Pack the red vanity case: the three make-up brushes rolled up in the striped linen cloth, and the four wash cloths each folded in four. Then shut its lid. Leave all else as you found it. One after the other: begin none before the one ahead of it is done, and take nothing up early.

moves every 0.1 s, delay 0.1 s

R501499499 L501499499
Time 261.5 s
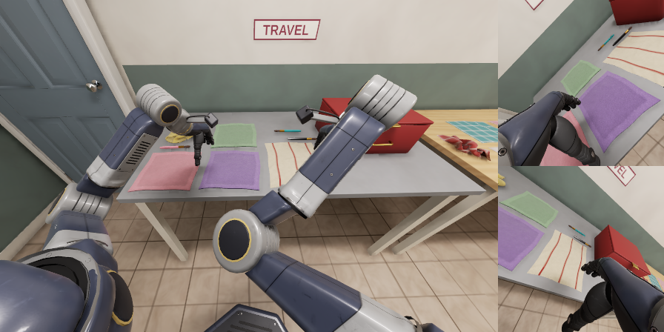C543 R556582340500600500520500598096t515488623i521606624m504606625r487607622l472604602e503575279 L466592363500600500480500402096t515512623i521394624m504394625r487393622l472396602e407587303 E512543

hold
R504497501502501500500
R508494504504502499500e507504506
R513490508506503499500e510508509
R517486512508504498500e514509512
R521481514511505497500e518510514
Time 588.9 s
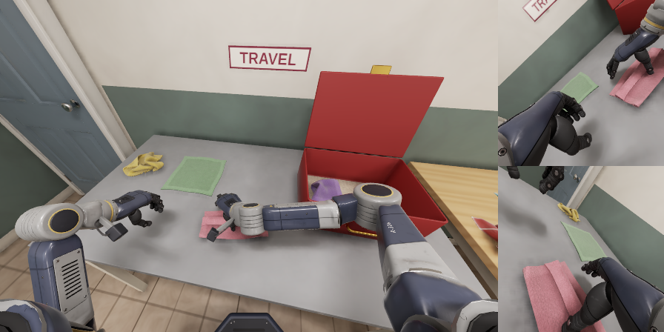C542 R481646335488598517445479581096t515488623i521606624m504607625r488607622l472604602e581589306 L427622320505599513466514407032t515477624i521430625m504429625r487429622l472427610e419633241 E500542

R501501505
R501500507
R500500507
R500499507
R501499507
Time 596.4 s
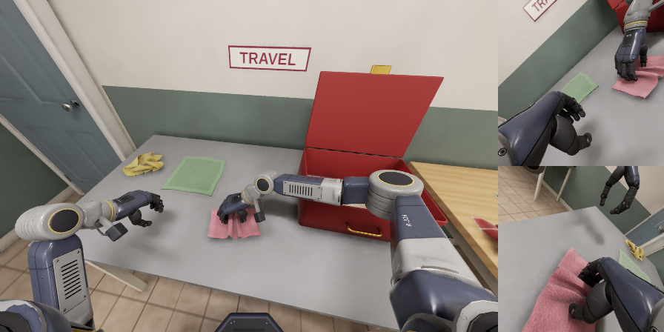C542 R489650332498600500400498500047t514515624i521577625m504578625r488578622l472577610e585579307 L427622321505599513466514407032t515477624i521430625m504429625r487429622l472427610e419633241 E500542

Rt501500500i501500500m500499500l500499500
R501502499t501513498i500493499m500497499r500495500l500496500
Rt502527494i500487497m500494498
Rt503533491i499483496m500491498r500496500
Rt502522494i500487497r500496500l500496500
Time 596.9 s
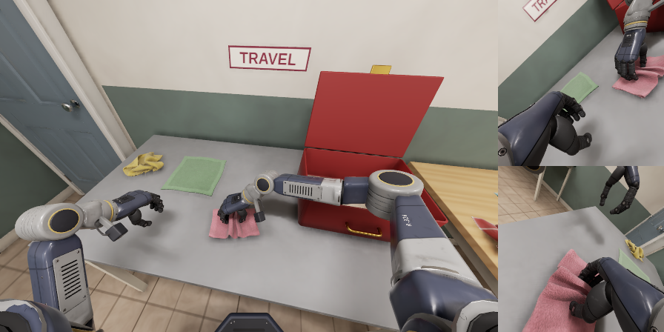C542 R489650332498600500400498500027t515529622i521569624m504573624r488572622l472574610e585579307 L427622321505599513466514407032t515477624i521430625m504429625r487429622l472427610e419633241 E500542

Rt501508498i500491499m500495500r500495500l500495500
Rt500499502i500495500m500497501r500494500l500494500
R501502499t500497502i500496500r500495500l500495500
Rt500496502i500497500r500496500
Rt500497501r500496499l500497500
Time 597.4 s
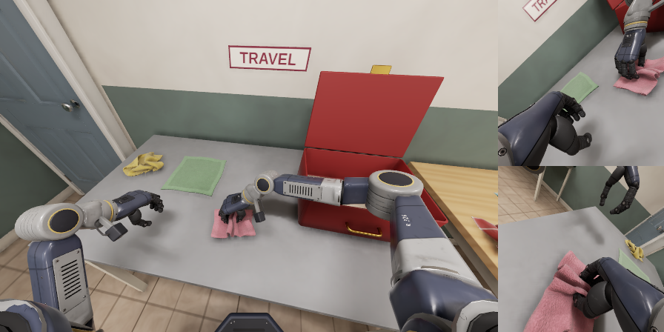C542 R489651332497600500400497500019t515533622i521566625m504568624r488565622l472566610e585579307 L427622321505599513466514407032t515477624i521430625m504429625r487429622l472427610e419633241 E500542

Rt500496501i500499500
Rm500499501
Rt500497501
Rt500497501
hold
R502502499r500498500l500499500
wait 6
Rt500498500
hold
hold
Rt500499501i500500501
hold
hold
hold
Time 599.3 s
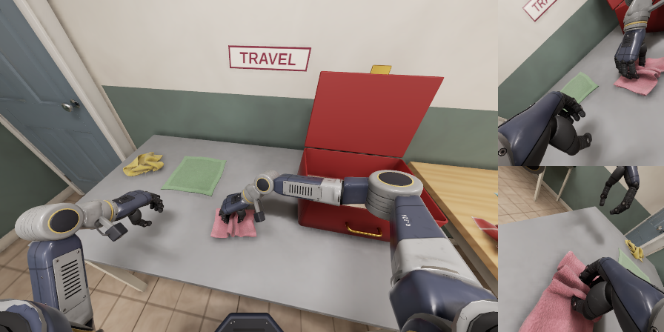C542 R489650332497600500400497500024t515527624i521565626m504567625r488562622l472563610e585579307 L427622321505599513466514407032t515477624i521430625m504429625r487429622l472427610e419633241 E500542

Rt500493501i500507501m500507501r499506502l499506501
Rt499476502i500524502m500522502r499522503l498523500
Rt500466500i500534500m500534501r500535501l499535495
Rt500466498i500534497m500530500r501532499l500528494
Rt501471494i500526494m500527497r501524498l501516494
Rt501479493i500517494m500519496r500514497l501508496
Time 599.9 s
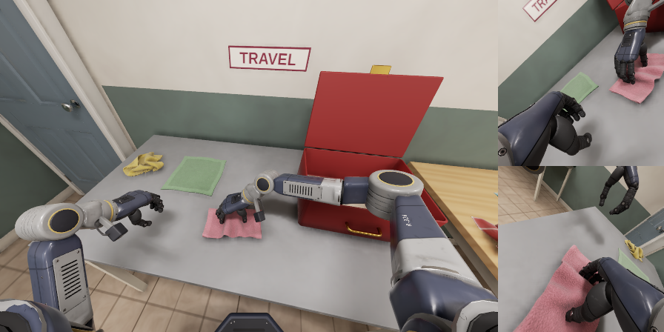C542 R489650332498600500400498500091t515495625i521601625m504600626r488597624l471597606e585579307 L427622321505599513466514407032t515477624i521430625m504429625r487429622l472427610e419633241 E500542

Rt501486494i501511495m500514496r500507498l501504498
Ri500499501
Rt500498499i500494503m500503499l500502499
Rt501501501m500499501
Rt500504502i500495502m500497501l500502499
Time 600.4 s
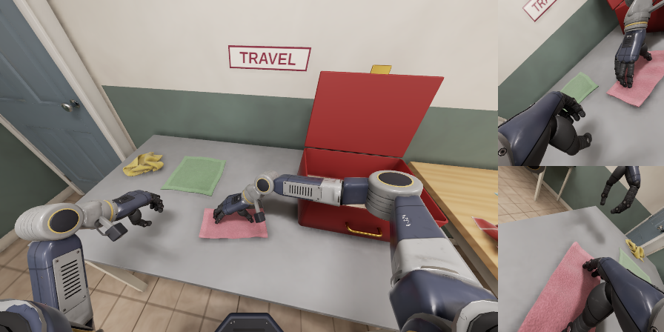C542 R489651332498600500400498500096t516478619i521610623m504616622r488607621l472603603e585579307 L427622320505599513466514407032t515477624i521430625m504429625r487429622l472427610e419633241 E500542

Rt500507503i500496502m500495502
Rt500509503m500494502
Rt500509503i500497501m500494502
Rt500509503m500494502
Rt500509503m500495501
